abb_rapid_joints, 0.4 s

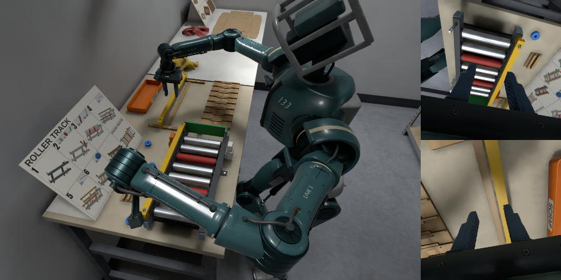R joints 88 57 -89 81 -91 90 -53, 518 -372 116, 0 0 -100, 98 -22 0, 39. L joints 110 57 -97 84 120 -96 108, 477 292 262, -8 -34 -94, 98 -22 0, 45. Torso joints 379. Base. Camera 338 681 843, 0 -71 -70, -100 0 0
T_ROB_R: MoveAbsJ [87.9,56.6,-88.7,80.9,-91.1,89.6,-53.0], vmax, fine, tool0;
T_ROB_R: g_MoveTo 39.3;
T_ROB_L: MoveAbsJ [110.3,57.4,-97.0,84.2,119.8,-95.7,107.7], vmax, fine, tool0;
T_ROB_L: g_MoveTo 44.8;
Set_torso [378.9];
Set_base [0.0,0.0,0.0];

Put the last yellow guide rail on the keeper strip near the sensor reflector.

T_ROB_R: MoveAbsJ [86.0,59.5,-88.9,69.4,-91.4,87.2,-67.5], vmax, fine, tool0;
Set_base [-0.2,-0.1,0.0];
